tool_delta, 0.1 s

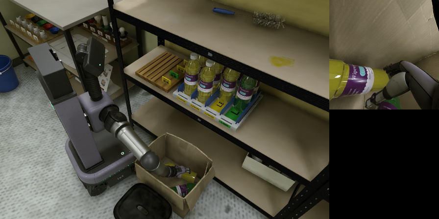R 109 1420 727, 18 98 11, 91 -21 36, 81, tips 13 -8 104, 18 85 106, 3 86 106, -11 87 102. Base. Camera 1521, 0 74 67, 100 0 0

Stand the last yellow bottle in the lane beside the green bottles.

R502507500500504475500t500500500i500501500m500500500r500500500 B500500500
